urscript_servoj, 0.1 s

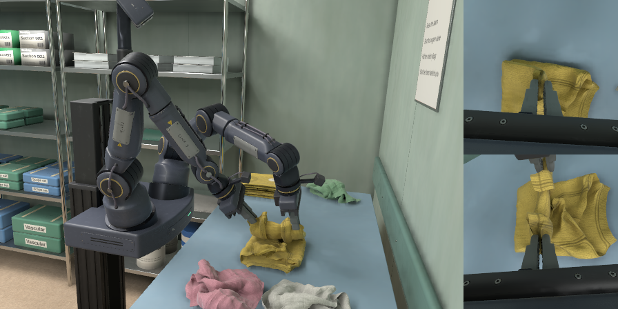R joints -4 20 1 132 -31 -7 31, 448 -108 947, 55 39 -74, 12 -91 -40, 4. L joints -48 77 -29 40 -8 79 38, 579 -109 948, 19 29 -94, 2 -96 -29, 8. Torso joints 513. Base. Camera 664 -1173 1409, -25 94 -24, 96 27 3
servoj([-0.0726, 0.3472, 0.0168, 2.2990, -0.5464, -0.1194, 0.5488]) # right
rq_move(245) # right
servoj([-0.8375, 1.3403, -0.4994, 0.6963, -0.1436, 1.3872, 0.6545]) # left
rq_move(237) # left
set_torso([0.513])
set_base([0.000, 0.000, 0.0000])

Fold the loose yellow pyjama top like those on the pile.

servoj([0.0918, 0.3808, 0.0852, 2.3171, -0.6410, -0.1863, 0.5465]) # right
rq_move(250) # right
servoj([-0.8404, 1.4110, -0.4967, 0.6220, -0.1452, 1.3991, 0.6811]) # left
rq_move(236) # left
